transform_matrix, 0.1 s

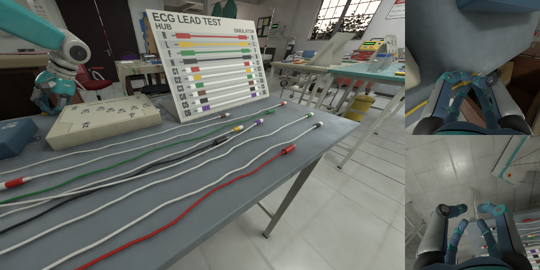R 395 -446 1020, -1 1 -100, 31 95 0, 29, tips 0 -22 123, 21 0 123, 0 21 123, -21 0 123. L 496 557 867, -33 53 -78, -89 11 44, 3, tips 0 5 121, 13 0 121, 0 -12 121, -5 0 122. Base. Head 8 34. Camera 164 11 1044, 82 11 -56, 14 -99 0
right matrix: -0.949 0.315 -0.009 0.395 0.315 0.949 0.006 -0.446 0.011 0.003 -1.000 1.020; gripper: 0.029; thumb: 0.000 -0.022 0.123; index: 0.021 0.000 0.123; middle: 0.000 0.021 0.123; ring: -0.021 0.000 0.123
left matrix: -0.317 -0.890 -0.327 0.496 -0.843 0.107 0.527 0.557 -0.434 0.442 -0.785 0.867; gripper: 0.003; thumb: 0.000 0.005 0.121; index: 0.013 0.000 0.121; middle: 0.000 -0.012 0.121; ring: -0.005 0.000 0.122
base: 0.000 0.000 0.000
head: 0.137 0.599

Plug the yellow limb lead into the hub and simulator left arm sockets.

right matrix: -0.949 0.315 -0.010 0.396 0.315 0.949 0.006 -0.446 0.011 0.002 -1.000 1.020; thumb: 0.000 -0.022 0.122; index: 0.022 0.000 0.123; middle: 0.000 0.022 0.123; ring: -0.022 0.000 0.123
left matrix: -0.318 -0.890 -0.326 0.495 -0.846 0.111 0.521 0.556 -0.428 0.441 -0.789 0.865; gripper: 0.000; thumb: 0.000 -0.021 0.099; index: -0.021 0.000 0.090; middle: 0.000 0.021 0.091; ring: 0.030 0.000 0.084
